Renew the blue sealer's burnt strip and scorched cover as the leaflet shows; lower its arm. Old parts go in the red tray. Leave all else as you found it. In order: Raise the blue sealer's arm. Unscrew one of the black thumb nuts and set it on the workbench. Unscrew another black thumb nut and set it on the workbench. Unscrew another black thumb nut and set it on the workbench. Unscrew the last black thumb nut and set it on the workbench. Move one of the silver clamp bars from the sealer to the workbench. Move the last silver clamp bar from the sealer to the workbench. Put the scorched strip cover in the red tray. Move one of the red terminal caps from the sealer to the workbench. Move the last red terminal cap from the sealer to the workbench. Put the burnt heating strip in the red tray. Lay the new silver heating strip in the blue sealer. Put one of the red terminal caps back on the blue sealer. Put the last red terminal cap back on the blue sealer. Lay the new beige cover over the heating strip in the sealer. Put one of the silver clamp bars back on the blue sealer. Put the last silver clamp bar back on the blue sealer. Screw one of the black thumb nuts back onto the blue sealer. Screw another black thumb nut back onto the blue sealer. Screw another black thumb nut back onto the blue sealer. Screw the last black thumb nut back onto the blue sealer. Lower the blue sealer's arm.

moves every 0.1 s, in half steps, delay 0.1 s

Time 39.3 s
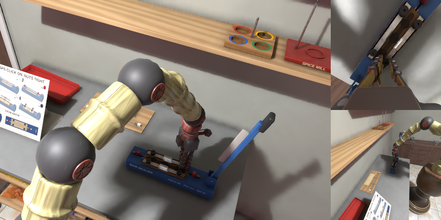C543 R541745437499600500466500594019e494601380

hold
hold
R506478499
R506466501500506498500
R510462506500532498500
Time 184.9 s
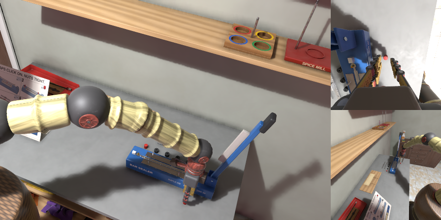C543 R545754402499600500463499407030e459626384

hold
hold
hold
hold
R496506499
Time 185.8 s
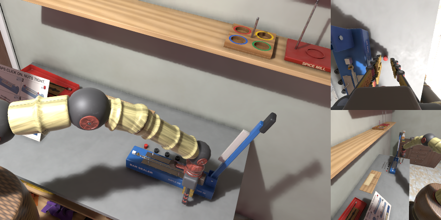C543 R545758402500600500463499407030e460628384

R496526499
R498510499500498498500
hold
hold
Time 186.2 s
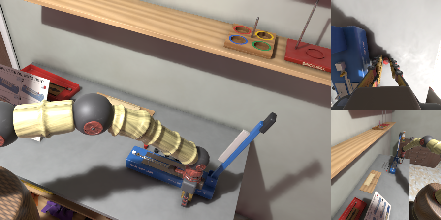C543 R545764402500600500464500407020e462632384

hold
hold
hold
R498480499
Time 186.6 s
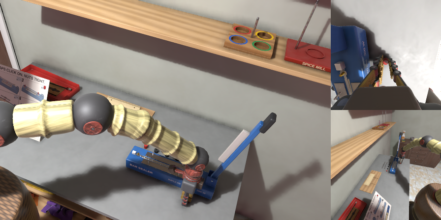C543 R545764402500600500464500407016e462632384

R498462499
R498430499
R497410503
R504396518
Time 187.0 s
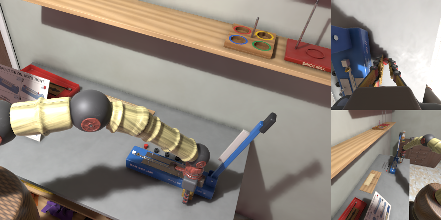C543 R545758402500600500464500407015e460628384

R511400538
R524428573
R531462597
R529498596
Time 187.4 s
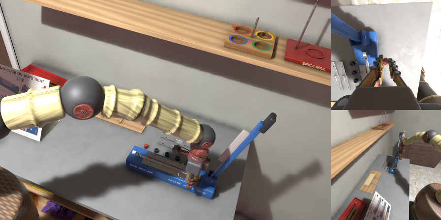C543 R548739412500600500464500407015e458623390

R524514574
R512522540
R502522516
R496514501
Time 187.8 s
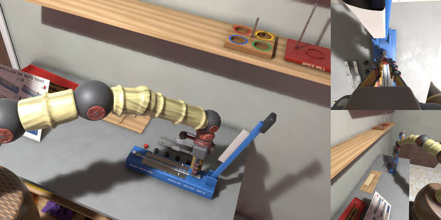C543 R553743425499600499464499407015e461631395

hold
hold
hold
hold
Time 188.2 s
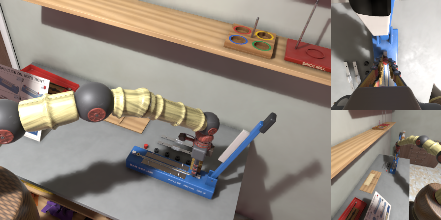C543 R553744425500600500464500407015e461632395

hold
R498496499
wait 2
R498498499
R498500499
R498504499
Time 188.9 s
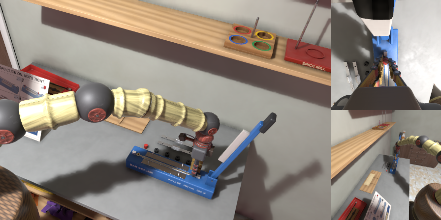C543 R553744425500600500464500407015e461632395

R498508499
R498512499
R498514499
R498512499
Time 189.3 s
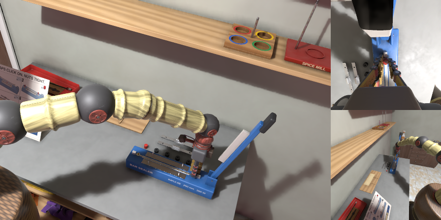C543 R553747425500600500464500407015e461634395

R496510499
R496512499
R496510499
R496504501
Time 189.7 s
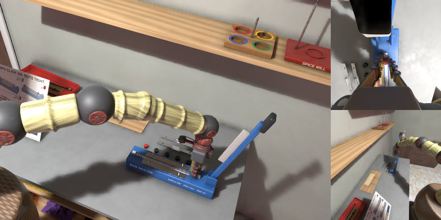C543 R553748425500600500464500407015e462635395

R496500499
R496494499
R496490499
hold
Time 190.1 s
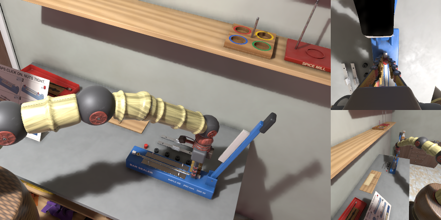C543 R553748425500600500464500407015e462635396

hold
R496490499502500500512
hold
hold
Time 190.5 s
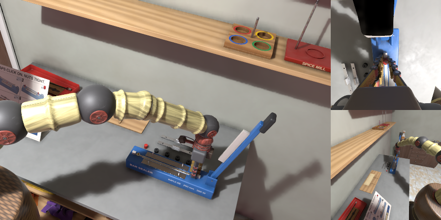C543 R553748425500600500464500407015e461634395

hold
hold
R498498499
hold
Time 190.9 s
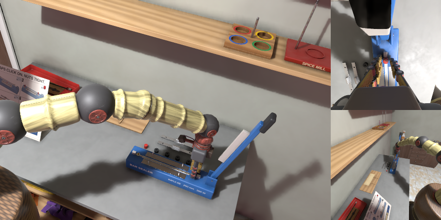C543 R553747425500600500464500407028e461633395

hold
hold
hold
hold
R496480499
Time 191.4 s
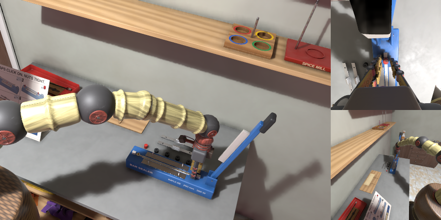C543 R553747425500600500464500407028e461634395

R496466501500500500503
R489458507
R476466518
R452480538
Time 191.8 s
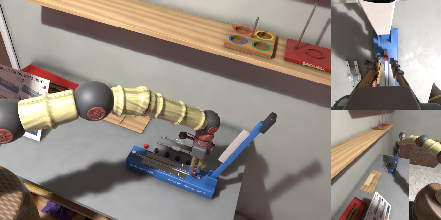C543 R552742426500600500464500407028e460630395

R430488560
R409496577
R403494585
R401496585
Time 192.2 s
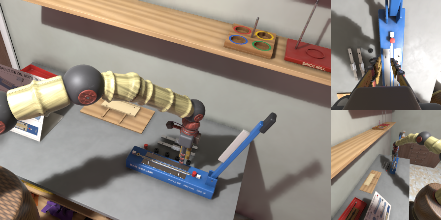C543 R536740441500600500464500407031e451620403

R401496585
R401496585
R401496585
R403500585
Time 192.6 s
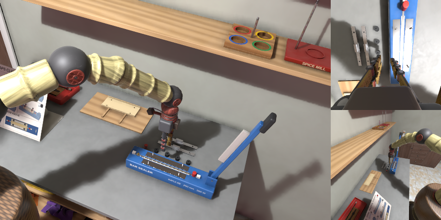C543 R516740458500600500464500407031e441613412

R408512580
R429538562
R450560541
R474562519
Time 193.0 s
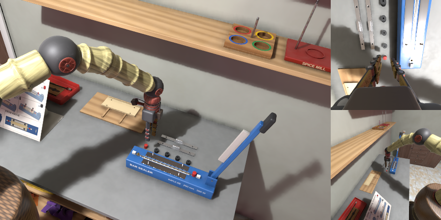C543 R503745471500600500464500407031e435613418

R489544507
R498520499
hold
hold
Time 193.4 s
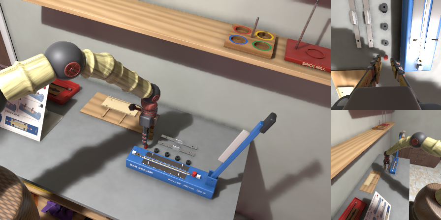C543 R501754473500600500464500407031e436618422

hold
hold
hold
hold
R498506499
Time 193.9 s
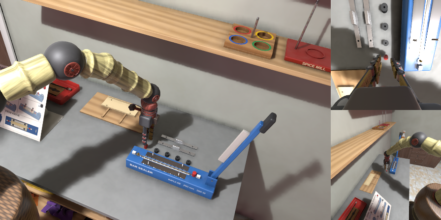C543 R501754473500600500464500407031e436618422

R496518499500502498500
R496534499
R496540501500500500477
R496538499
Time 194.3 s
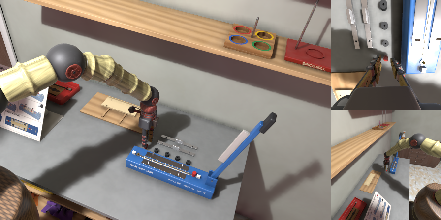C543 R501759473500600500463500407031e437621422

R498528499
R497512497
hold
hold
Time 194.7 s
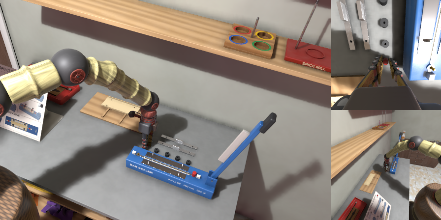C543 R500765473500600500464500407017e439625424

hold
hold
hold
hold
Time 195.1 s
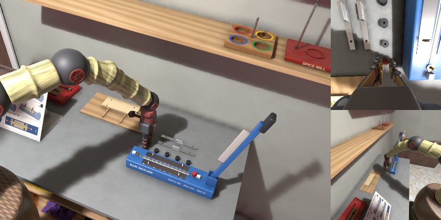C543 R501764473500600500464500407016e439625424

R498480500
R498460500
R498428500
R494410493
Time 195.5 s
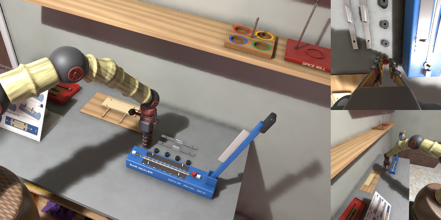C543 R500758473500600500464500407016e437621422

R493394479
R483400457
R474428424
R465462397
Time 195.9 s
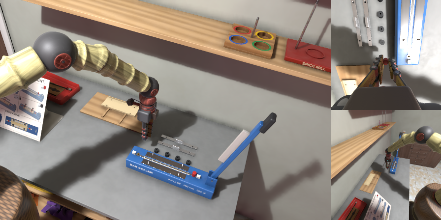C543 R499741467501600501464501407016e433609417

R466498399
R473514420
R483528455
R492528483
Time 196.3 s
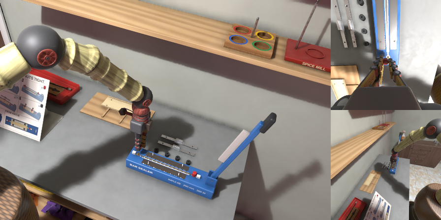C543 R493741449500600501464501407016e429600407

R495518497
hold
hold
hold
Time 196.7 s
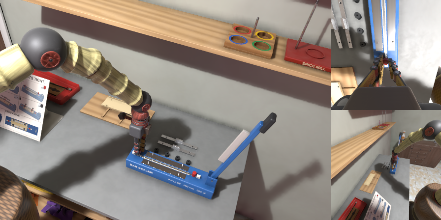C543 R492744449500600500464500407016e430601407

R498496499
hold
hold
hold
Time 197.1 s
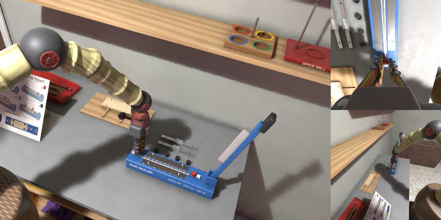C543 R493744449500600500464500407016e430601407

hold
R498502499
R498506500
R498514500
R498514500
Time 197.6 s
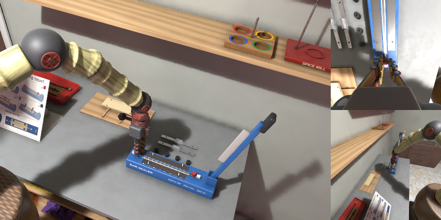C543 R493746449500600500464500407016e430602408

R498518499
R498518499
R498510499
R498508500
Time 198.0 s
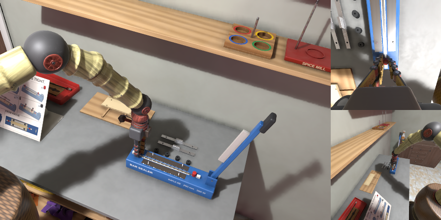C543 R492748449500600500464500407015e431604408

R498504500
R498500500
R498494500
R498490500
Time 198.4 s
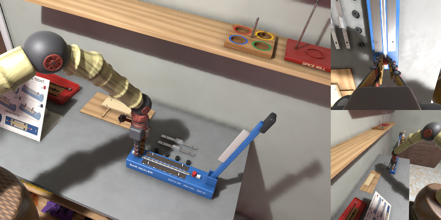C543 R492748449499600500464499407015e431604409

hold
hold
R498490500501500498512
hold
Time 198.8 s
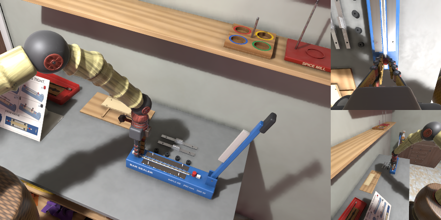C543 R492748449499600500464499407015e431604408

hold
hold
hold
hold
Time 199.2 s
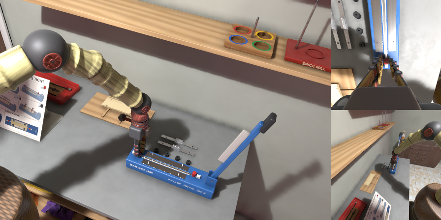C543 R493747449500600500464500407028e431603408

R497498497
hold
hold
hold
R498480499
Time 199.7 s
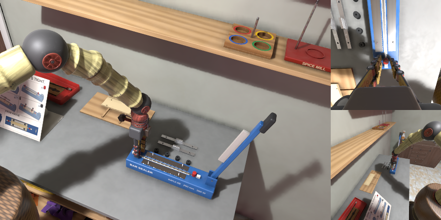C543 R493747449500600500464500407028e431603408

R497464503500500500540
R494456516500500500540
R485466532500500500540
R473480568500500500540
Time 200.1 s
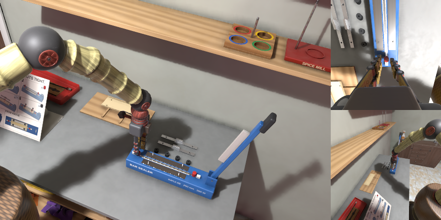C543 R492742450500600500464500407028e429600407

R465492601500500500540
R457498621500500500540
R455498628500500500540
R455496628500500500536
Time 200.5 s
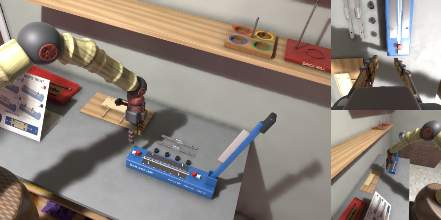C543 R485740471500600500464500407062e424604420

R455494628
R455496628
R455496630
R455498630
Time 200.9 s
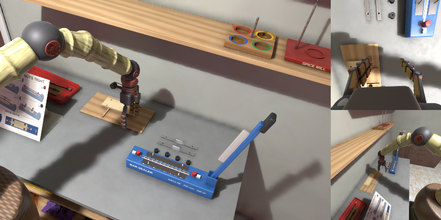C543 R478740494500600499463499407093e421609430

R455498630
R455496628
R456502624502502500500
R462522606
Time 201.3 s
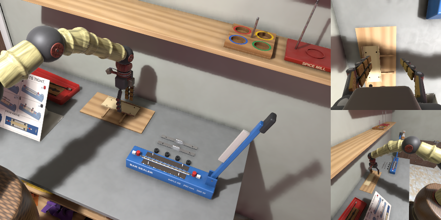C543 R469740520500600499463499407094e417621444

R470544581
R484552545
R494544518
R502524500
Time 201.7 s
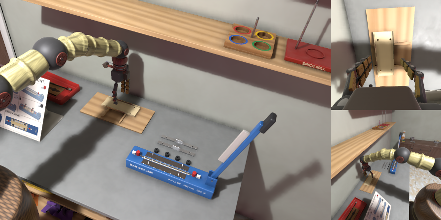C543 R463749539500600498463498407094e414638455

hold
hold
hold
hold
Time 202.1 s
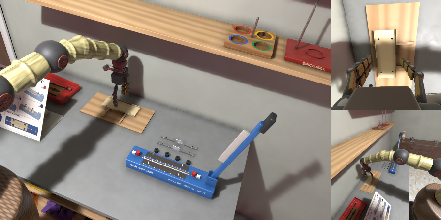C543 R463751539500600499463500407094e415639455

hold
hold
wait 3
R501496496
hold
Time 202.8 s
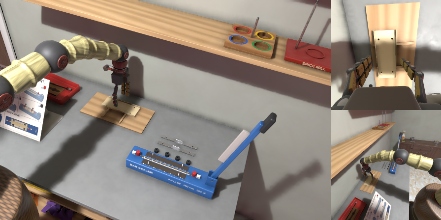C543 R463751539500600499463500407094e415639455

hold
R499496496
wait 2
R499506496
R499520496502498500500
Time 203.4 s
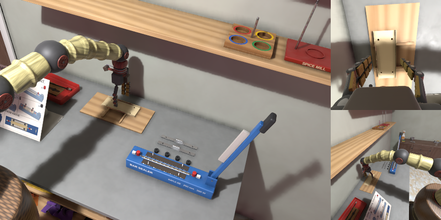C543 R463751538501600500463500407094e415639455

R499534494
R499540494500498500472
R499536496500500500500
R499528496
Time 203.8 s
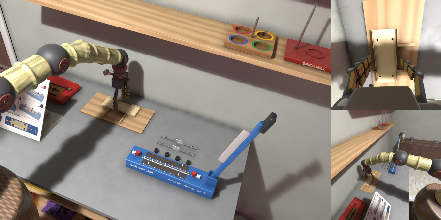C543 R463759538500600499464500407094e415642455

R500512498
hold
hold
hold
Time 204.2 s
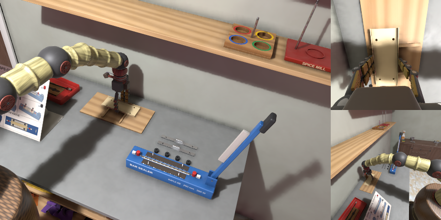C543 R463762538501600500463500407078e415645456

hold
hold
hold
R500484498
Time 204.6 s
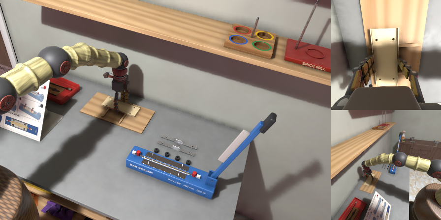C543 R463762538501600500463500407077e415645456

R500468498
R500450498
R499438496
R499416494
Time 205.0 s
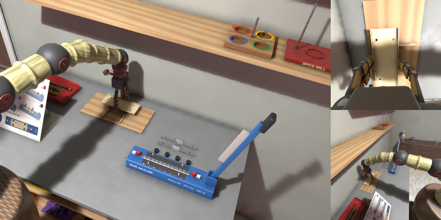C543 R463756538501600500463500407077e415641455

R499400488
R502400465
R502420438
R503452411
